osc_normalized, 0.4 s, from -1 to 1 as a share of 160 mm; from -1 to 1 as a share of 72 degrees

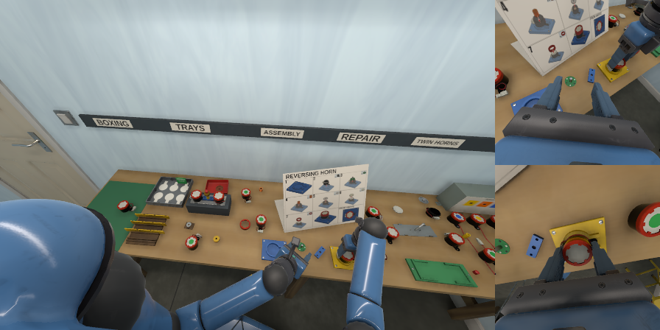R 523 -272 873, 0 0 -100, 20 -98 0, 52. L 433 -72 948, 73 -34 -59, -41 -91 0, 57. Base. Head 20 44. Camera 107 28 1673, 68 25 -70, 34 -94 0

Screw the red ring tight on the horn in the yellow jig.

[0.000, 0.002, -0.001, -0.001, 0.004, -0.035, 0.07, 0.000, 0.000, 0.000, 0.000, 0.000, 0.000, -0.21, 0.000, 0.000, 0.000, 0.000, 0.000]
